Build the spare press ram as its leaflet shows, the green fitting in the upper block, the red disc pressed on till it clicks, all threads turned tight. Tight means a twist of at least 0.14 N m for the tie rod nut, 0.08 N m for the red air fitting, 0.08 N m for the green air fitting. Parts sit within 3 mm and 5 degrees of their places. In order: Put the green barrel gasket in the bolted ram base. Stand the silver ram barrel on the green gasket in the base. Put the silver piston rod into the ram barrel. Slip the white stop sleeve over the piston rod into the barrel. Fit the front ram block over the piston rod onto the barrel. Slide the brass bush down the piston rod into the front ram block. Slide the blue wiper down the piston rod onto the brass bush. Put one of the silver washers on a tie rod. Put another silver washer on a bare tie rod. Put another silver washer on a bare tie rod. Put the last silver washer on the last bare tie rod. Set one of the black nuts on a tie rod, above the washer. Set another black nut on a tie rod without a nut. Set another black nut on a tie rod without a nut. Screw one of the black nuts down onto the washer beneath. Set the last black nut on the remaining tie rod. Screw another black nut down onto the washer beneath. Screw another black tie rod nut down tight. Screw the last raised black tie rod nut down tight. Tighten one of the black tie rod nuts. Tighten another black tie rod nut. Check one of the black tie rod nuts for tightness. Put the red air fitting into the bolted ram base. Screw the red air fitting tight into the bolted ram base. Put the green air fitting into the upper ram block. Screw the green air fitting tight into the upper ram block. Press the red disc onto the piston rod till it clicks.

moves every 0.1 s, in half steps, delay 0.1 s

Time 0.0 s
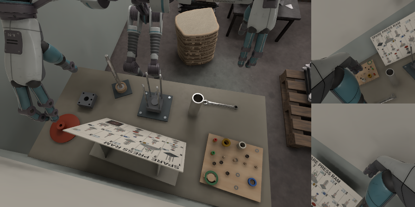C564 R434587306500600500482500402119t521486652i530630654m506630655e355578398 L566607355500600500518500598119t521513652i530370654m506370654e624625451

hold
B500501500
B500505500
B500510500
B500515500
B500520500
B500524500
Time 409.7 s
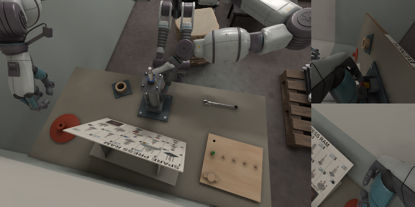C564 R399622320500600500491500400004t524541634i527576636m509555592e362597451 L489685356488571431599511494001t524459633i527429634m509446589e632620384

Lm500500496
Lm500500496
Lt501489496i502509496m500500496
hold
Lm500500496
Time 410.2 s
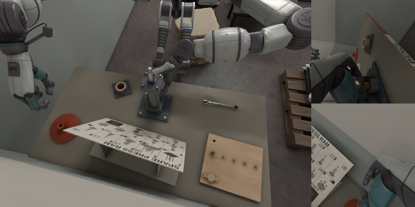C564 R399622320499600500491500400004t524541634i527576636m509555592e362597451 L489685356488571431599511494001t524459633i527430635m509446583e632620384

Lt502487494i502511494m500499497
Lt502485493i502513493
Lt502483492i503515492m500499498
Lt502481490i503517490m500499499
Lt501479489i500519488
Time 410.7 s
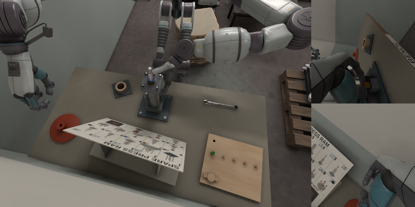C564 R399622320499600500491500400004t524541634i527576636m509555592e362597451 L489684356488571431599511494001t525459634i535430636m509445579e633620384

Lt503478488
Li502520487
Li503520487
hold
hold
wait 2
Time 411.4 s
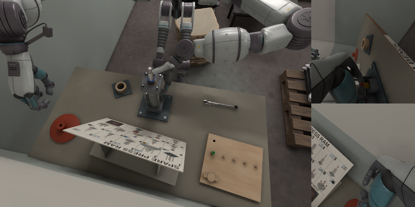C564 R399622320499600500491500400004t524541634i527576636m509555592e362597451 L489685357488571431599511494001t522458633i527429636m509444579e632620384

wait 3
L499498496500510502500
L501498496500522502500
L501498496500528500500
L499500496500528500500
L498500498500530500500
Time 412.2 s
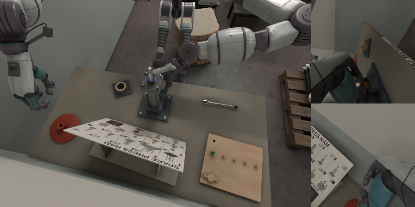C564 R399622320499600500491500400004t524541634i527576636m509555592e362597451 L489685357478571433597511479001t524458633i527429637m509444579e636617386

L498500498500530500500
L498500498502530500500t504480490
L496500499502526500500
L496500499502516502500
hold
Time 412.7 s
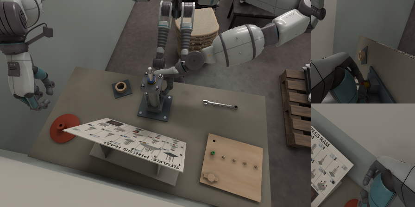C564 R399622320499600500491500400004t524541634i527576636m509555592e362597451 L489685357462571441589511456001t525458632i527429637m509444579e635603387

hold
L496500499500502500500
hold
hold
L500500500500500500500
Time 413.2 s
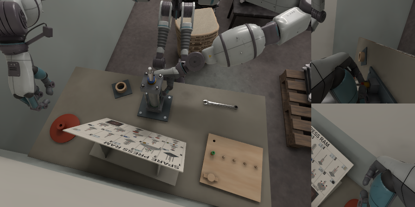C564 R399622320499600500491500400004t524541634i527576636m509555592e362597451 L489685357461571441588511455001t525458632i527429637m509444579e635600388

Lt502481491i505520485
L498500500
hold
L500500500500500500500
hold
hold
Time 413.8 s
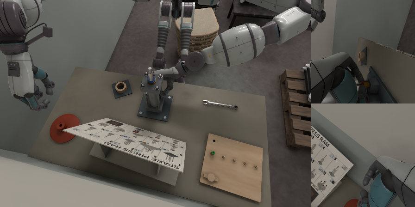C564 R399622320499600500491500400004t524541634i527576636m509555592e362597451 L489685357462571441589510455000t525457632i527429637m509444579e634600387

hold
Lt502482492i505520487
Lt501491497i502510494
L498500500502500502500t500501500i500501500
Li500499500
L498500498t500501500
Lt500501500i500499499
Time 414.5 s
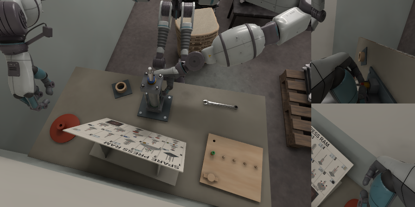C564 R399622320500600500491500400004t524541634i527576636m509555592e362597451 L488685357462571441589511455002t525459632i527428637m509444579e635600388

Lt500502500i500499499
Lt500506501i499494499m500500501
Lt499508502i499492499m500501507
Lt499504500i499494499m500500507
Lt499500500i500498500m500500507
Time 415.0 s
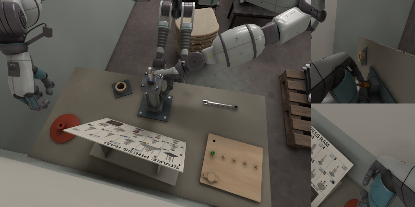C564 R399622320500600500491500400004t524541634i527576636m509555592e362597451 L488685357461571441589511455011t525465633i526422636m509445581e634600387

Lt499497500i500501500m500500507
Lt500497500m500501506
Lt500498500m500501504
hold
Lm500500501
hold
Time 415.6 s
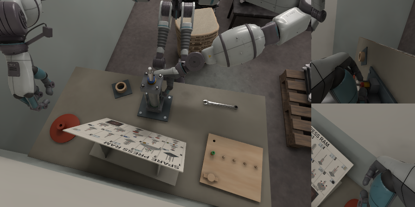C564 R399622320500600500491500400004t524541634i527576636m509555592e362597451 L488685357461571441589511455009t524463633i526421636m509446592e635600387

hold
L498502502500486500500e511534498
L498502500500466500500e513576494
Re500500500 L498502500500450500500
L500500498500442500500e489600482
L498490498498452502500t500497500i501504500
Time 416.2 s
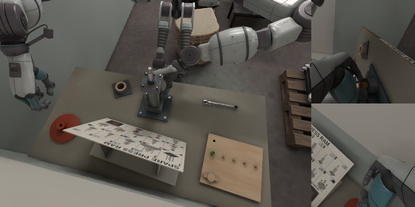C564 R399622320499600500491500400004t524541634i527576636m509555592e362598451 L489685356478572434597511479009t524463633i526421636m509446593e635612386

L501502504t500496500i501505500
Lt500496500i501505500
Lt500502500i500505500
Li500505500
Lt500501500i500501500
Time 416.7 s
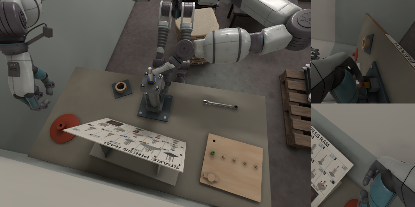C564 R399622320499600500491500400004t524541634i527576636m509555592e362597451 L489685356488572431599511494004t524461633i527427636m509446593e633621384

Lt501492497i502507496m500500498
Lt502484493i503513492m500501496
Lt502484493i503514492
Lt501487494i501512494m500500496
Lt500489495i500510495m500500496
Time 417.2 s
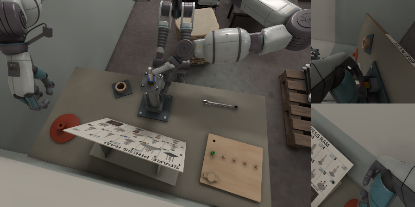C564 R399622320500600500491500400004t524541634i527576636m509555592e362597451 L489684356488571431599511494001t525459633i529429635m509447589e633621384

Lt501487494i501512494m500500496
Lt502491496i502508496m500500496
Lm500500496
Lm500500496
Lt501489495i501509495
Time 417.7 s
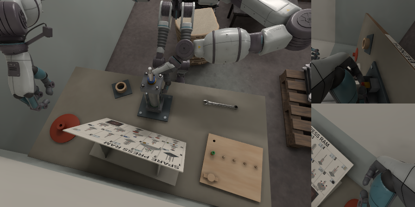C564 R399622320500600500491500400004t524541634i527576636m509555592e362597451 L489685356488571431599511494001t524459633i528429635m509446582e633621384

Lt502487494i502511494m500499498
Lt502488494m500499498
Lt501491496i501508496m500499498
Lt501488495i501510495m500499499
Lt501486493i501512493
Lt502490495i501509496m500499499
Lm500499500
Li502508496
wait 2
Li501509496
Lt502487494i502511494
Lt502485492i502513493
Lt502489494i501510495m500500499
Lt502488494i501510495
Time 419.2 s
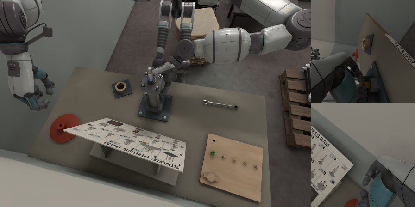C564 R399622320500600500491500400004t524541634i527576636m509555592e362597451 L489685356488571431599511494002t524459633i527429635m509444578e633621384

Lt502491495i501508496
hold
Lm500500501
hold
L500500500500502500500
L500500500500510500500
L500500498500520500500
L502502500500528500500t502489495
L502502500500530500500t502487494i502511495
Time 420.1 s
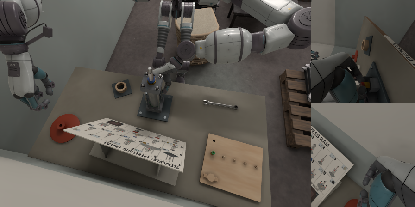C564 R399622320500600500491500400004t524541634i527576636m509555592e362597451 L489685356483571432599511487002t524459633i527429635m509444578e635619385

L500502500502528500500t502485493i502513493
L500502500502528500500t502484492i503515491
L500502500502530500500t503482491i504517489
L498502500500528500500t502481490i504519488
L498500500500516500500
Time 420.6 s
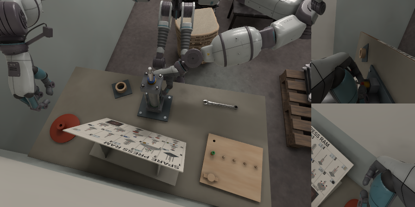C564 R399622320499600500491500400004t524541634i527576636m509555592e362597451 L489685356466571439592511462001t525458632i527429636m509444578e637608387

Lt502481491
L498502500502502500500
hold
L498502502
L500500500
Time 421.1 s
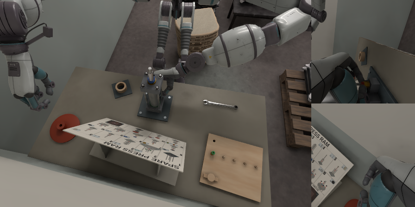C564 R399622320499600500491500400004t524541634i527576636m509555592e362597451 L488685356461571442588511455001t526457632i527429636m509444578e635600388

hold
hold
hold
L500500500500500500500
hold
Lt501482491i504520486
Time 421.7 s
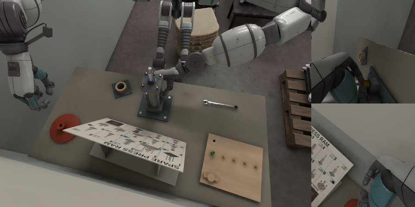C564 R399622320500600500491500400004t524541634i527576636m509555592e362597451 L488685356461571442589511455000t526457632i527429636m509444578e635600388

hold
Lt501483492i504519488
Lt500492497i502510495
L498500500500500502500t501500500i501500500
L498502502t500501500
Li500499500
Lt500501500
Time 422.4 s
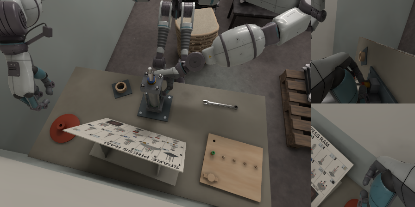C564 R399622320500600500491500400004t524541634i527576636m509555592e362597451 L488685357461571441589511455003t526458632i527428637m509444578e635601388

Lt500501500i499498500
Lt500506500i499494499m500500501
Lt499507501i499493499m500501506
Lm500502509
Lt499501501i500498500m500502509
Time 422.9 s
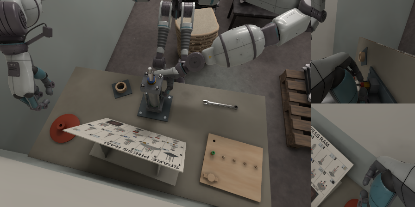C564 R399622320500600500491500400004t524541634i527576636m509555592e362597451 L488685357461571442588511455012t525465633i526421636m509445582e635601387

Lt499498500m500500507
Lt499497500i500501500m500500505
hold
Lm500500502
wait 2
Re500500500 L498502502493490503500e518554501
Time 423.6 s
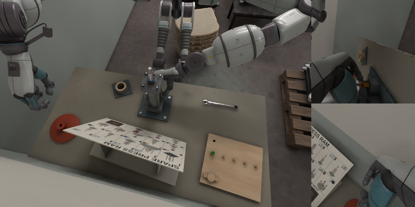C564 R399622320500600500491500400004t524541634i527576636m509555592e362597451 L488685357461571442589511455009t524463633i526421636m509446593e635601387

L498502502487480506500
L502502500484476507500e527610507
L502498500482476507500e515586505
L498496502485468505500
L498496502491458503500
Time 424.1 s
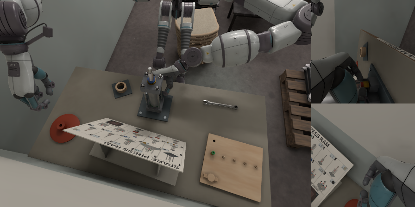C564 R399622320499600500491500400004t524541634i527576636m509555592e362596451 L489685356468564430594511468009t524463633i526421636m509446593e639619388

L498496500496452501500
L498498500498450502500t500501500i500501500
L498498502498462502500t500497500i500504500
L497498504498480500500t501496500i501505500
Li501506500
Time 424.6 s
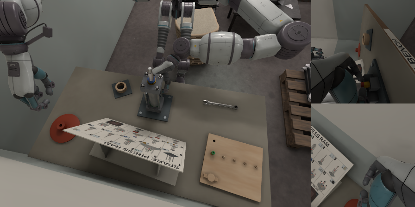C564 R399622320499600500491500400004t524541634i527576636m509555592e362596451 L489684356496562421599512504009t524463633i526422636m509446593e630634383

L500500500498500500500t500497500i501506500
Lt500502500i501505500
L500500500t500497498i500504498
Lt501489494i502511493m500500497
Lt502481491i503517489m500501496
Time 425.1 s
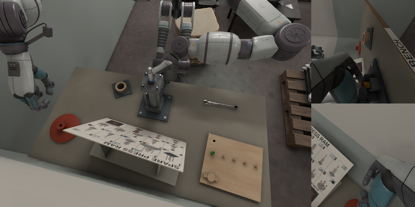C564 R399622320500600500491500400004t524541634i527576636m509555592e362596451 L489684356498561421599511506003t524460633i527429636m509446593e628634382

Lt503480490i504517489m500500496
Lt503479489i503519489m500500496
Lt502479489m500500496
Lt503481490i504517491m500500496
L500500498t503478488i504518489m500500496
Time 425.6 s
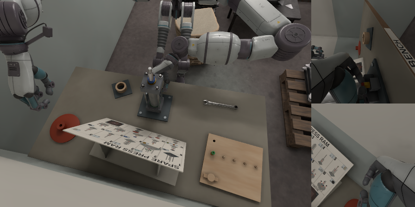C564 R399622320500600500491500400004t524541634i527576636m509555592e362596451 L489684356498561421599511506001t524459633i527430635m509446586e628634382

L500500498500508500500m500500496e513488504
L502500498500520502500m500500496e534480516
L502502498500528502500
L502502498500532500500m500499498
L500502498500534500500
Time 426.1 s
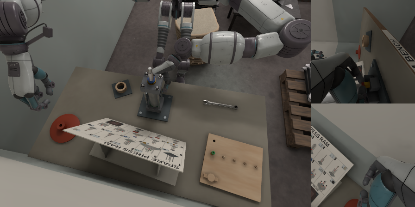C564 R399622320500600500491500400004t524541634i527576636m509555592e362597451 L489684356489560421599511495000t524458633i527430635m509446580e633631384

L500502498502534500500
L500502498502530500500
L498502498502522502500t502480490i504520487m500499499
L498502498502514502500
L498502500502512502500
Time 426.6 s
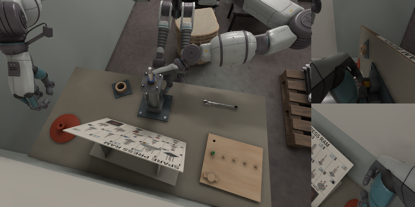C564 R399622320500600500491500400004t524541634i527576636m509555592e362597451 L489684356470561426595511470001t525458632i527429636m509445579e640624389

L498504500500512500500
L498504500500512500500
L498504500502512500500
L498504500502512500500
L498504500502512502500
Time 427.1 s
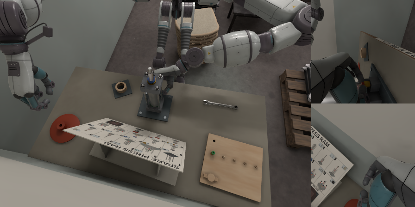C564 R399622320499600500491500400004t524541634i527576636m509555592e362597451 L489684356463561430591511461001t526458632i528429637m509444578e642620390

L496504499500512502500
L498504500500512500500
L498504500500512500500
L498502500502510500500t501481491i504521485
hold
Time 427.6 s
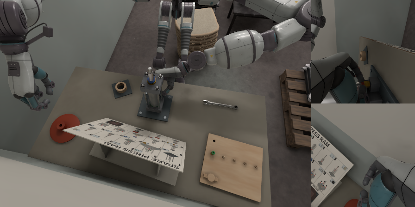C564 R399622320499600500491500400004t524541634i527576636m509555592e362597451 L488684356456560434587511452000t526457632i528429637m509444578e641614390

hold
L500500500500500500500
hold
hold
hold
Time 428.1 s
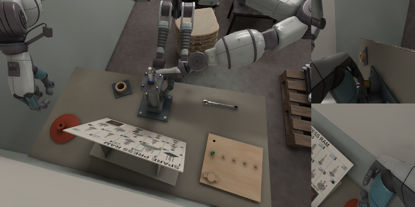C564 R399622320500600500491500400004t524541634i527576636m509555592e362597451 L488684357455561435586511450000t525457632i527429637m509444578e641612390

hold
Lt501489496i503512493
L498502500t500499500i500501500
L496502499t500501500i499500500
Li499499500
Lt500501500
Lt500501500i500499499
Lt500504500i500495499
Lt499507500i499491498m500501506
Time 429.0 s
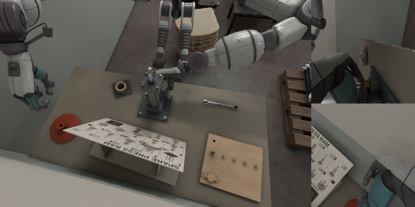C564 R399622320499600500491500400004t524541634i527576636m509555592e362597451 L488684357454561435586511450004t525460633i527427636m509444578e641613390

Lt499507500i499493499m500502509
Lt499502501i499497500m500502509
Lt499498501i500501500m500500507
Li500501500m500500505
Lt500497500
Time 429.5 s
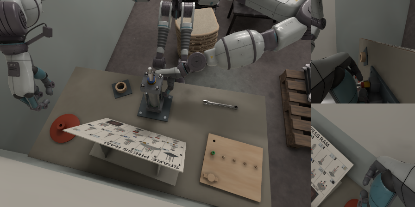C564 R399622320500600500491500400004t524541634i527576636m509555592e362597451 L488684356454561435586512450012t524465633i526420635m509446590e641613389

Lm500500502
Lt500499500
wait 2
L511494516
L523486531t500503500i500498500
L537474531500494500500t500504500i500497500
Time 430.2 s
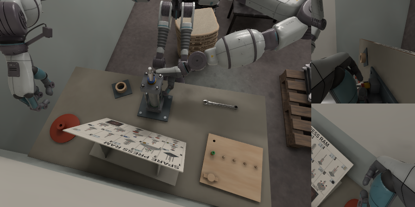C564 R399622320500600500491500400004t524541634i527576636m509555592e362597451 L489684359454561435586512450009t524463633i526420635m509446592e641613390

L547468523500486500500t500503500
L563474499502470498500
L578484475504456499500
L588494461504448499500e552536548
L589500455502446498500e542532540
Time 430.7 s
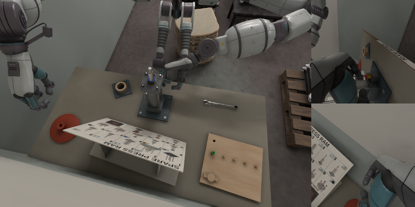C564 R399622320500600500491500400004t524541634i527576636m509555592e362597451 L506678358472563427596512473014t524466633i526417635m509446593e654615401

L579502443502442500500e517522517
L568504429504438501500e493518493
L552502414504438501500e471512470
L542502404502438498500e456508453
L537504399502436500500e438504440
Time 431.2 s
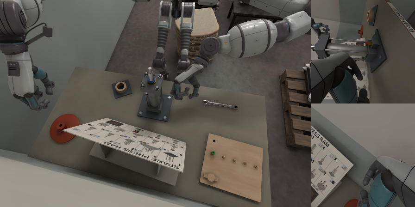C564 R399622320499600500491500400004t524541634i527576636m509555592e362597451 L526678340511566426596512524014t524466633i526417635m509446593e658620404

L537504397502436500500
L537504397502436500500
L537502395500436502500e427502442
L537502395500438502500e426504446
L539502395500438502500e420504447
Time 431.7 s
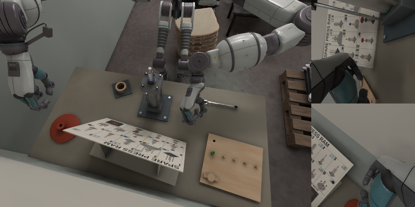C564 R399622320499600500491500400004t524541634i527576636m509555592e363597451 L538680314548568445568512573014t524466633i526417635m509446593e642622390

L539506395502438502500e418506449
L540504393502438502500e414508450
L539502399500442502500e418510457
L534502411500448502500e418510461
L527500432500460500500
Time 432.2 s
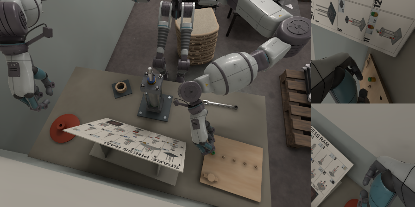C564 R399622320499600500491500400004t524541634i527576636m509555592e362597451 L549681290567571479520510597014t524466633i526417635m509446593e622623378

L517500452500474500500
L507500475498486500500
L502500490
L498500498
hold
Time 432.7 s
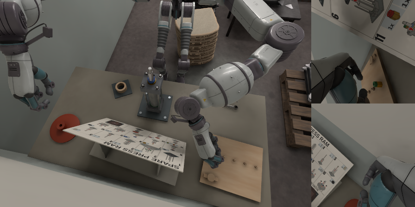C564 R399622320499600500491500400004t524541634i527576636m509555592e362597451 L553682282570571491502510599014t524466633i526417635m509446593e612625374

hold
hold
L498500498
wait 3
Re500508498 L498516500
L498530502
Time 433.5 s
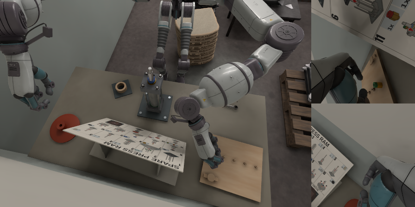C564 R399622320500600500491500400004t524541634i527576636m509555592e362597451 L553682281570571491503510599014t524466633i526417635m509446593e612625374

L498538502
L498530500
L500532502
L500526500
L500516498
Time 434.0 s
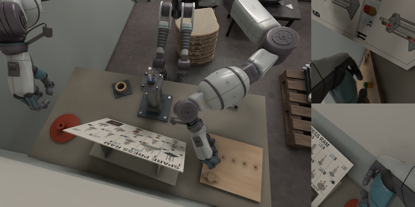C564 R399622320500600500491500400004t524541634i527576636m509555592e363598451 L552690282570571491503510599014t524466633i526417635m509446593e611630373

hold
hold
Lt500498500i500502500
Lt500495500i500505500
Li500505500
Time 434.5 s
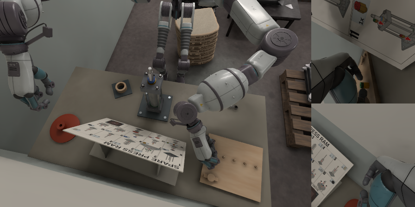C564 R399622320500600500491500400004t524541634i527576636m509555592e363598451 L552692281570571491503510599014t524466633i526418635m509446593e611631373

Li500505500
Li501505500
Lt500499500i501505500
Lt500498500i501505500
Lt500496500i500505500
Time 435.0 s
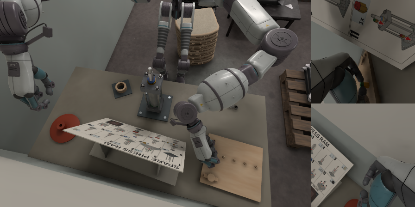C564 R399622320500600500491500400004t524541634i527576636m509555592e363598451 L552692281570571491503510599005t524461633i527426636m509446593e611631373

Lt500499500i500501500
Lt500499499i500501499
Lt501497498i501503498m500500497
Lt501495497i501505497m500501496
Lm500500496
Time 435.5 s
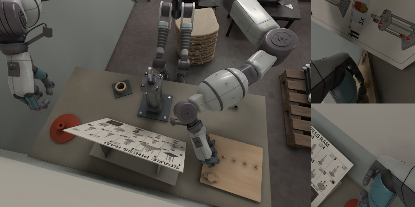C564 R399622320500600500491500400004t524541634i527576636m509555592e363598451 L552692281570571491503510599002t524460633i527429635m509446592e611631373

Lt501494498i501506498m500500496
Li501505498m500500496
Lm500500496
Lm500500496
hold
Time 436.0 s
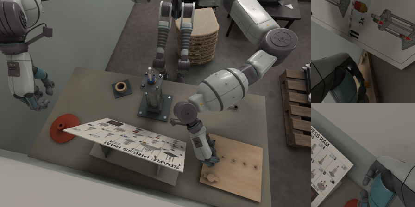C564 R399622320500600500491500400004t524541634i527576636m509555592e363598451 L552692281570571491503510599001t524459633i528430635m509446585e611631373

Lm500500496
L502500502
hold
Lm500498498
hold
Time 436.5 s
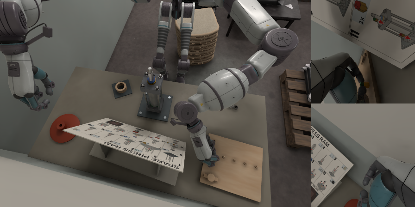C564 R399622320500600500491500400004t524541634i527576636m509555592e363598451 L552692282570571491503510599001t524459633i528430635m509446580e611631373

hold
L500488500
L500474502
L497464508500504500500e508476501
L491464515500510500500
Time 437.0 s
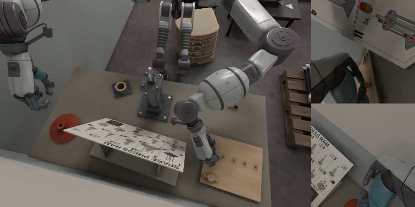C564 R399622320500600500491500400004t524541634i527576636m509555592e363598451 L552689282570571491503510599002t524459633i528430635m509444578e612631373

L480458531500520500500
L470452552500528500500
L462438566500538500500
L458432576502544500500e560460529
L457430580502546500500e557458531
